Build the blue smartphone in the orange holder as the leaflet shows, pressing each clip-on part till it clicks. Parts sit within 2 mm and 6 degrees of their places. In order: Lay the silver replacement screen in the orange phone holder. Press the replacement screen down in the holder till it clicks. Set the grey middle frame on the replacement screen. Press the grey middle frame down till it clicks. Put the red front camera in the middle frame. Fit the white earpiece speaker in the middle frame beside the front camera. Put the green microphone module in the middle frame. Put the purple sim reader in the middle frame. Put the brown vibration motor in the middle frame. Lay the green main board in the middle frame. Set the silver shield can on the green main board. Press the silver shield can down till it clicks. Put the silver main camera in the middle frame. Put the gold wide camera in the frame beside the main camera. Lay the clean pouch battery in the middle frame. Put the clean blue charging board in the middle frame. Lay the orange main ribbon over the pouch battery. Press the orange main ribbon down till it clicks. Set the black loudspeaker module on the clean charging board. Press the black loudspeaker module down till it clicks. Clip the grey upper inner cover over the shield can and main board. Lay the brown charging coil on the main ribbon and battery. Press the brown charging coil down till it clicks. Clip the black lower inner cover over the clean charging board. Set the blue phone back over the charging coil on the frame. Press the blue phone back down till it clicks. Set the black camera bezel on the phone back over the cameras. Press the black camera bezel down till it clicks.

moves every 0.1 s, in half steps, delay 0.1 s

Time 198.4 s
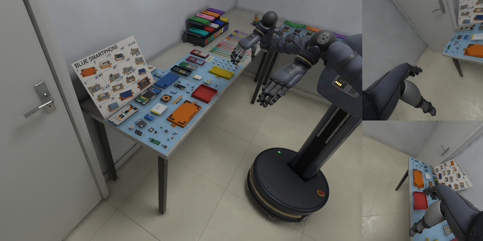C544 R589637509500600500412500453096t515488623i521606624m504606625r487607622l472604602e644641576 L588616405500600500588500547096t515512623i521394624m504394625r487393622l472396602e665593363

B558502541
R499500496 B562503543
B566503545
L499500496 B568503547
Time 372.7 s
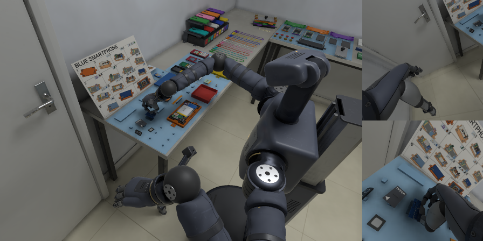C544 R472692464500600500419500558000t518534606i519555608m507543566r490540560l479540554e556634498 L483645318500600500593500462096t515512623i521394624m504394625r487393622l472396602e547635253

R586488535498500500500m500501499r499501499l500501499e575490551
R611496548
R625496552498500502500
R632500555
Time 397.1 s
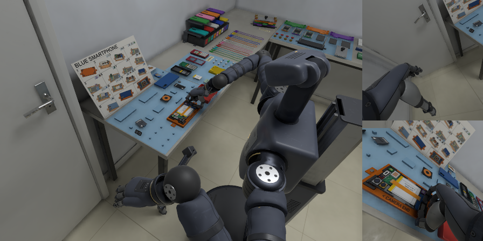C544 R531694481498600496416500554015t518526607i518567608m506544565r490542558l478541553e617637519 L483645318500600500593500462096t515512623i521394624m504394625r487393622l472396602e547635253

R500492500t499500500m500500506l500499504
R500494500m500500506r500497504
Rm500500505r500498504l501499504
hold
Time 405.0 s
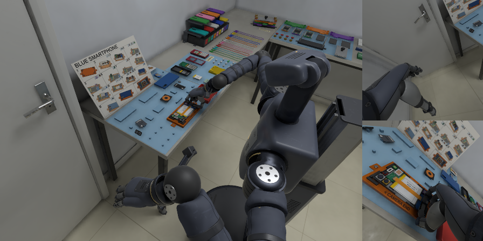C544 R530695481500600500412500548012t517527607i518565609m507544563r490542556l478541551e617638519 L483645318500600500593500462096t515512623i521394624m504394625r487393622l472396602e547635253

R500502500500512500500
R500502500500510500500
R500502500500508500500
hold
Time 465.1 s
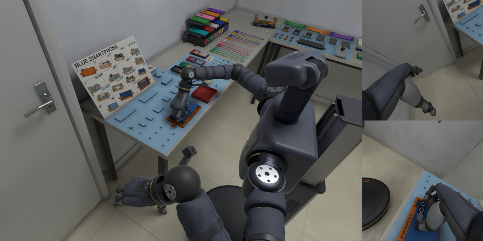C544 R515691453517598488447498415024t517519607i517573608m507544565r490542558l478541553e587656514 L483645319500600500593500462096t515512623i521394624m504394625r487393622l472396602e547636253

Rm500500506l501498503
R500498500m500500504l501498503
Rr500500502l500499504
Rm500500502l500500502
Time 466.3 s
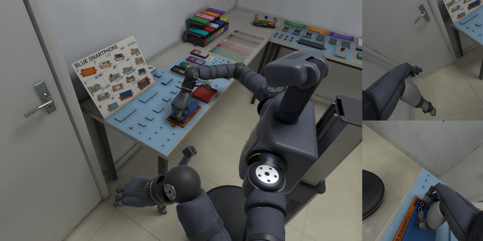C544 R514691454504600497448500415015t517525607i517567608m506543574r490540566l479539559e590655515 L483645319500600500593500462096t515512623i521394624m504394625r487393622l472396602e547636253

R500502500505502507500t501504498i501496498m501500500
R500504500t502516494i503485492m501500498r500500497l500501498
R500508500t500502500i500499500m501500500r500500499l500500501
R500512500t500504500i500497500m500500499r500500499l500500499
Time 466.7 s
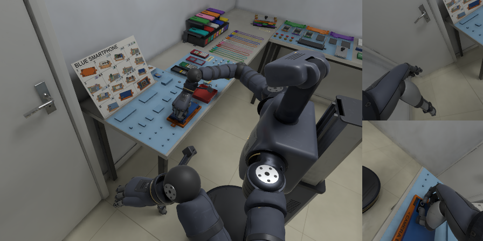C544 R514692454500600500447500415000t518535603i519557603m507543573r490540565l479539558e591655516 L483645319500600500593500462096t515512623i521394624m504394625r487393622l472396602e547636253

R500512500t499493503i498508504m499500501r500500501l500500501
R502512500i499506503r500500501
R500518500t500494502i499508503m500500501
R500522502t500494503i499508504
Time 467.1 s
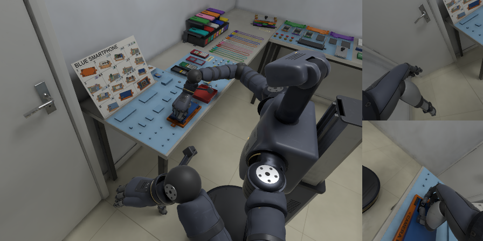C544 R514693454499600500447500415004t517533604i518560605m506543574r490540566l479539559e592656516 L483644318500600500593500462096t515512623i521394624m504394625r487393622l472396602e547636253

R500524502t500494504i498508504
R500528502t500494504i498509505e502504500
Rt500493504i498510506e504502501
R500528502i498511507
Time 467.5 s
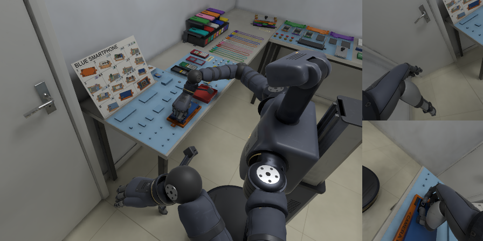C544 R514693454498600500447499415005t517532603i519560604m506543574r490540566l479539559e592656516 L484644318500600500593500462096t515512623i521394624m504394625r487393622l472396602e547635253

Rt500492505i497512507
R502526502t500496504i499504504
R500516502t500501502i500499502m500500497r500500498l500500498
R500506502t501506499i501494499r500500497
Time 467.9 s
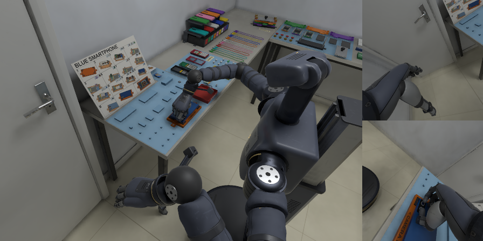C544 R514693454498600500447499415006t517531604i518562605m506543574r490540566l479539559e592655516 L483645318500600500593500462096t515512623i521394624m504394625r487393622l472396602e547636253

R502496502t501508498i501493498m500500497l501500497
R502486502t500505499i500497499m500500497r500500497
R500480500t499493503i498508503m500500502r500500502l500500502
R500484500m500500502r500500502l500500502
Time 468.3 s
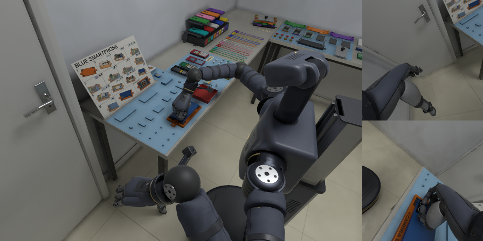C544 R514691454500600500447500415000t518538603i519556604m507543570r490540562l479539556e592655516 L483645319500600500593500462096t515512623i521394624m504394625r487393622l472396602e547636253

R500490500
Ri500502501m500500502r500500502l500500501
Rl500500501
hold
hold
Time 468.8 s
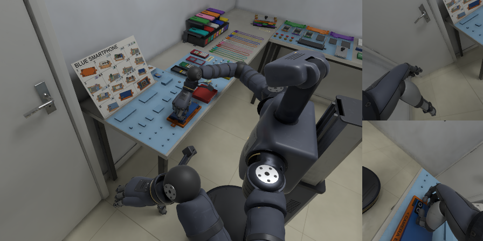C544 R514689454500600500447500415010t517529606i518565608m507543574r490540566l478539559e591654516 L483645319500600500593500462096t515512623i521394624m504394625r487393622l472396602e547636253

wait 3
R500496502t500499500i500501500
R505480507500504500500t499491500i498509500
R511462519500508500500t498484505i497517505
R521450533500516500500t497485506
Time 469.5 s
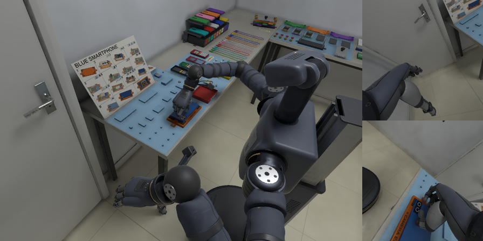C544 R515686455500600500445500416018t517524607i517570608m507543574r490540566l478539559e592653516 L483645319500600500593500462096t515512623i521394624m504394625r487393622l472396602e547636253

R530442548500524500500
R538438561500530500500t499496502
R543438570500532500500
R548446574500534498500
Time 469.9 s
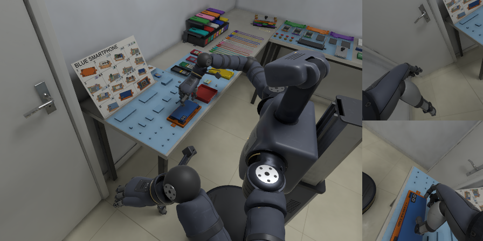C544 R521674466499600500430500428036t514512613i515582613m507543574r490540566l478539559e603647519 L483645319500600500593500462096t515512623i521394624m504394625r487393622l472396602e547636253

R546454574500536498500
R540468565500532498500
R532482554500526500500
R522500539500518500500
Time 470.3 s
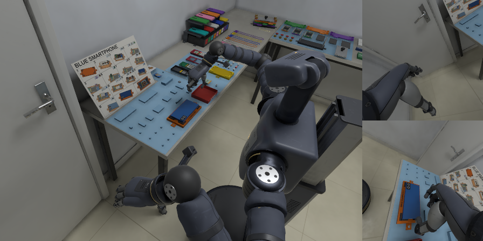C544 R531665481500600500415500448036t515511613i515582613m507543574r490540566l478539559e620642519 L483645319500600500593500462096t515512623i521394624m504394625r487393622l472396602e547636253

R514512524500510500500
R506512511
hold
hold
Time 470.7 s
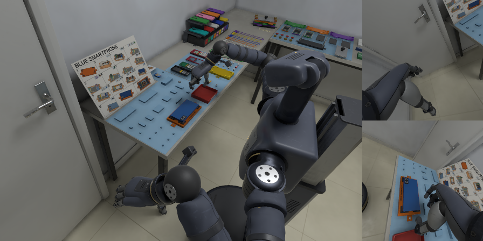C544 R533666486500600500411500454036t515511613i515582613m507543574r490540566l478539559e627641518 L483645319500600500593500462096t515512623i521394624m504394625r487393622l472396602e547636253

hold
R495500495500512500500t501496507i500507511
R488500488500524500500t500487511i500516512
R476506477500542500500t499486510
R467514469500562498500t501490505
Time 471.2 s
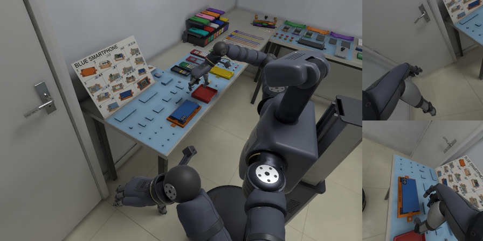C544 R532666485500600500408500462046t515506620i514591623m507543574r490540566l478539559e626641518 L483645319500600500593500462096t515512623i521394624m504394625r487393622l472396602e547636253

R460528462502574498500t501495501e433506510
R457538460502580500500
R457544460500578502500t499499500
R462552463500572502500
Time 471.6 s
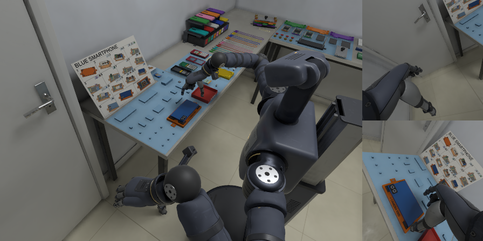C544 R524672477501600501401501513060t516495624i515598625m507543574r490540566l478539559e612643519 L483645319500600500593500462096t515512623i521394624m504394625r487393622l472396602e547636253

R472554474500554502500
R481552483500534500500
R493538491500518500500
R498520498
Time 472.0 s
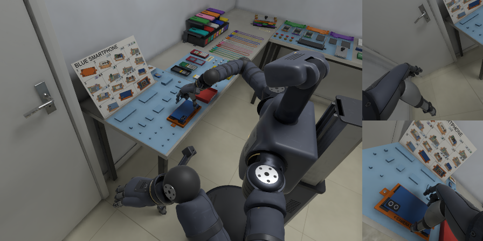C544 R517683471500600500414500551061t515495625i515598625m507543574r490540566l478539559e593649517 L483645318500600500593500462096t515512623i521394624m504394625r487393622l472396602e547636253

hold
R500502500
hold
hold
hold
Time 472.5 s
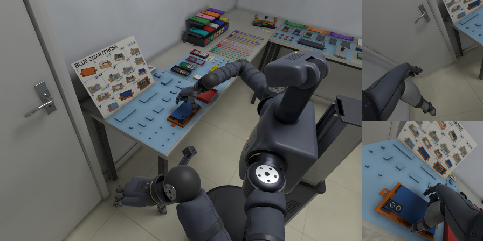C544 R517686471500600500416500554061t515495625i515598625m507543574r490540566l478539559e592650517 L483645319500600500593500462096t515512623i521394624m504394625r487393622l472396602e547636253

R502508500
R502516500
R500520500
R500518500
R500514500
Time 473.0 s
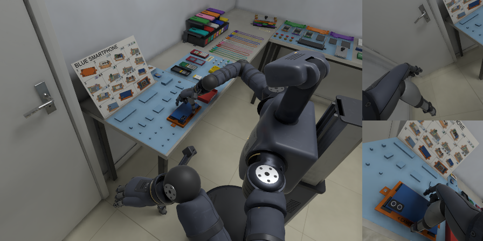C544 R517689471500600500416500554061t515495625i515598625m507543574r490540566l478539559e593652517 L483645319500600500593500462096t515512623i521394624m504394625r487393622l472396602e547636253

R500510500
hold
hold
R500500500
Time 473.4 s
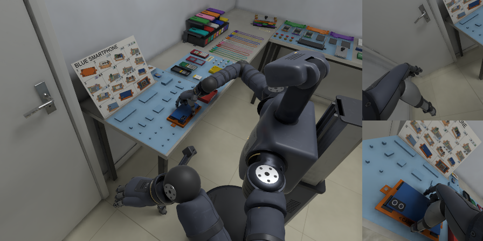C544 R517691471500600500416500554061t515495625i515598625m507543574r490540566l478539559e593653516 L483645319500600500593500462096t515512623i521394624m504394625r487393622l472396602e547636253

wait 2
Rt500504500i500493501
hold
Rt500504500i500494500
Rt500503500i500498499
Rt500504500i500502500
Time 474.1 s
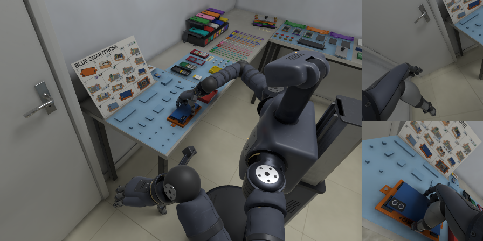C544 R517691471500600500416500554054t515499625i515592626m507543574r490540566l478539559e593653516 L483645319500600500593500462096t515512623i521394624m504394625r487393622l472396602e547636253

Rt500499500i500498500
Rt500504501i500493501r500500499
Rt501508501i501488501m500500497r500500497l500500498
Rt501512501i501486501l501500497
Ri501488500m500500497r500500497
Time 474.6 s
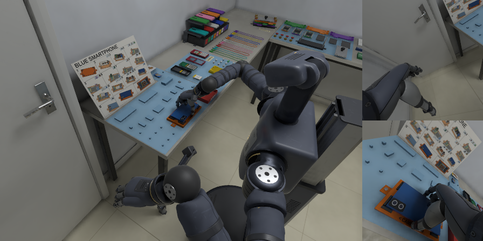C544 R517691471500600500416500554051t515501625i515591626m507543572r490540564l478539558e593653516 L483645319500600500593500462096t515512623i521394624m504394625r487393622l472396602e547636253

Rt500511500m500500497r500500497l501501498
Rm500500497r500500497l501501498
Rm500500497r500500497l500500498
Rm500500497r500500497l500500498
hold
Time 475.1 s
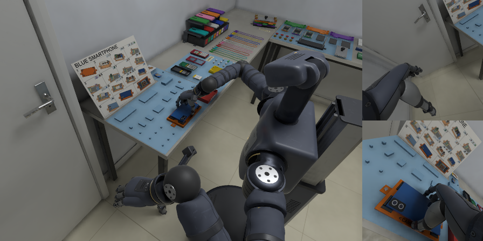C544 R517691471500600500416500554051t515501625i515591625m507543568r490540561l479540555e593653516 L483645319500600500593500462096t515512623i521394624m504394625r487393622l472396602e547636253

Rm500500497r500501498l500501498
hold
R500498500
Rm500501498r499501498l500501499
R500496500
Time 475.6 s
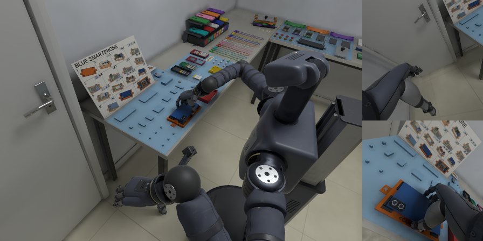C544 R517691471500600500416500554051t515501625i515590625m507543564r491541558l479541552e593653516 L483645319500600500593500462096t515512623i521394624m504394625r487393622l472396602e547636253

hold
Rm500501500r500502499l500500499
R502496500
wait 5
R500496498
hold
R500498498
